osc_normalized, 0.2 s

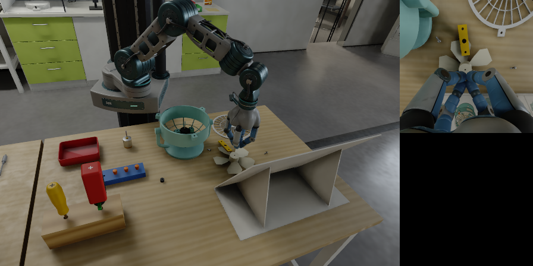R 361 530 89, 0 0 -100, 34 94 0, 4, tips 0 -12 158, 13 0 158, 0 11 158, -12 0 158. Base. Camera 1036 395 654, -78 -1 -62, -7 99 8

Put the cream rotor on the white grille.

[0.000, -0.003, -0.010, 0.000, 0.000, 0.000, 0.85, 0.000, -0.062, 0.004, 0.072, 0.000, 0.002, 0.000, 0.075, 0.004, -0.072, 0.000, 0.003, 0.000, 0.000, 0.000]
